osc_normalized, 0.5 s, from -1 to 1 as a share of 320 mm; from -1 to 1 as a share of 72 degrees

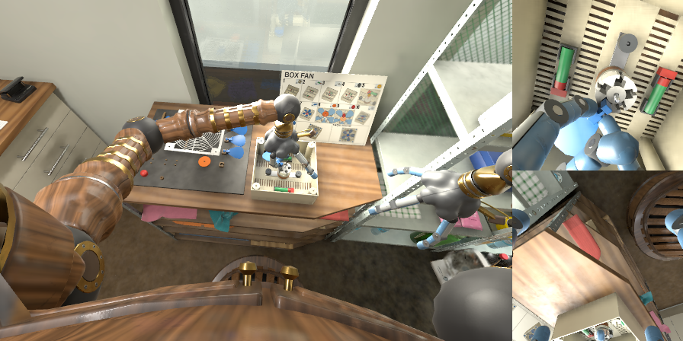R 366 -420 213, 9 15 -99, -25 96 12, 195, tips 0 -110 179, 109 0 179, 0 109 179, -109 0 179. L 571 -42 87, 0 -2 -100, -47 -88 1, 106, tips 0 151 152, 14 0 181, 0 26 114, -16 0 181. Base. Head 6 60. Camera 101 4 820, 49 5 -87, 10 -100 0

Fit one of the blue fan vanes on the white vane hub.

[-0.001, 0.001, 0.001, 0.000, 0.000, 0.000, -1.00, 0.000, 0.000, 0.000, 0.000, 0.000, 0.000, 0.000, 0.000, 0.000, 0.000, 0.000, 0.000, -0.001, -0.001, -0.012, 0.000, 0.000, 0.000, -0.08, 0.000, 0.000, 0.000, 0.000, 0.000, 0.000, 0.000, 0.000, 0.000, 0.000, 0.000, 0.000, 0.000, 0.000, 0.000, 0.000, 0.000]
